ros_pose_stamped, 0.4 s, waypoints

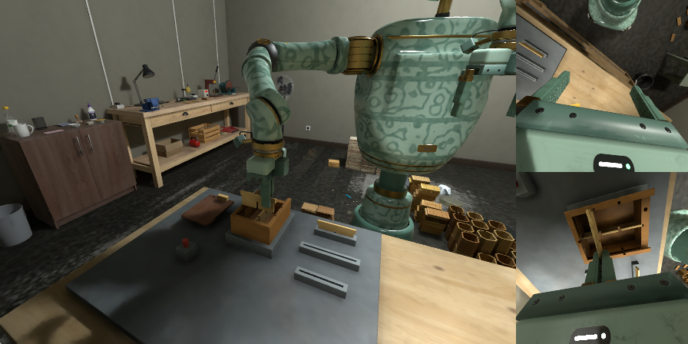R 414 -517 986, 0 0 -100, -91 41 0, 3. L 347 -39 1186, 0 0 -100, 0 100 0, 110. Base. Camera 887 -514 1274, -91 -5 -41, -5 100 -1
right_pose: {position: {x: 0.4138, y: -0.5169, z: 0.9862}, orientation: {x: -0.542, y: 0.840, z: 0.000, w: 0.002}}
right_gripper: {position: 0.0033}
left_pose: {position: {x: 0.3469, y: -0.0394, z: 1.1864}, orientation: {x: 0.000, y: -1.000, z: 0.000, w: 0.001}}
left_gripper: {position: 0.1100}
base: {forward: 0.0000, left: 0.0000, turn_left: 0.000}

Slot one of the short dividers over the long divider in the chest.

right_pose: {position: {x: 0.4142, y: -0.5150, z: 0.9770}, orientation: {x: -0.537, y: 0.843, z: -0.021, w: -0.029}}
right_gripper: {position: 0.0000}
left_pose: {position: {x: 0.3464, y: -0.0395, z: 1.1866}, orientation: {x: 0.000, y: -1.000, z: 0.000, w: 0.000}}
base: {forward: -0.0001, left: 0.0001, turn_left: 0.000}
